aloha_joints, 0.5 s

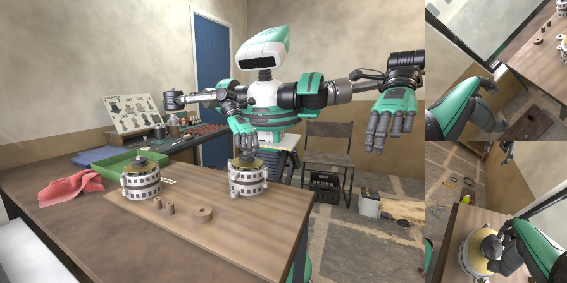R joints 99 32 -87 118 76 -61 29, 401 67 145, -2 -2 -100, 48 88 -2, 16, tips 17 25 107, 17 69 107, 7 43 74, -10 40 66, -21 39 60. L joints 75 113 -55 122 104 -58 0, 400 418 221, 1 0 -100, -98 22 -1, 68, tips 15 -5 124, 24 -88 125, 6 -88 125, -10 -40 66, -21 -39 59. Torso joints 224. Base. Camera 1018 360 371, -79 -56 -25, -57 82 -5
[1.303, 1.972, -0.958, 2.132, 1.821, -1.020, 0.002, 0.70, 0.015, -0.005, 0.124, 0.024, -0.088, 0.125, 0.006, -0.088, 0.125, -0.010, -0.040, 0.066, -0.021, -0.039, 0.059, 1.725, 0.567, -1.512, 2.067, 1.325, -1.060, 0.502, 0.17, 0.017, 0.025, 0.107, 0.017, 0.069, 0.107, 0.007, 0.043, 0.074, -0.010, 0.040, 0.066, -0.021, 0.039, 0.060, 0.224, 0.000, 0.000, 0.000]

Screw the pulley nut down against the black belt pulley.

[1.304, 1.973, -0.955, 2.132, 1.823, -1.023, 0.001, 0.71, 0.015, -0.005, 0.124, 0.023, -0.088, 0.125, 0.006, -0.088, 0.125, -0.010, -0.040, 0.066, -0.021, -0.040, 0.059, 1.604, 0.402, -1.377, 1.653, 1.960, -1.308, -0.883, 0.17, 0.017, 0.024, 0.107, 0.017, 0.069, 0.107, 0.007, 0.043, 0.074, -0.010, 0.040, 0.066, -0.021, 0.039, 0.060, 0.223, 0.000, 0.000, 0.000]
